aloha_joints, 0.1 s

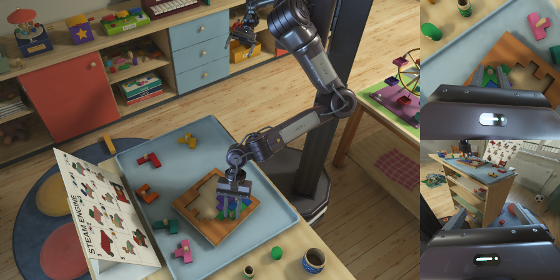R joints 0 51 -17 82 -75 36 158, 360 -206 127, 4 95 -30, 97 3 23, 110. L joints -45 10 48 104 -19 -62 -93, 111 623 51, -8 50 -86, 99 16 0, 28. Torso joints 828. Base. Camera -67 1155 1036, 28 -62 -74, -93 -36 -5
[-0.784, 0.168, 0.841, 1.823, -0.335, -1.081, -1.620, 0.26, -0.005, 0.887, -0.300, 1.424, -1.313, 0.630, 2.762, 1.00, 0.828, 0.000, 0.000, 0.000]

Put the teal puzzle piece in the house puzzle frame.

[-0.778, 0.158, 0.861, 1.841, -0.360, -1.096, -1.618, 0.26, -0.005, 0.887, -0.301, 1.424, -1.313, 0.630, 2.761, 1.00, 0.828, 0.000, 0.000, 0.000]
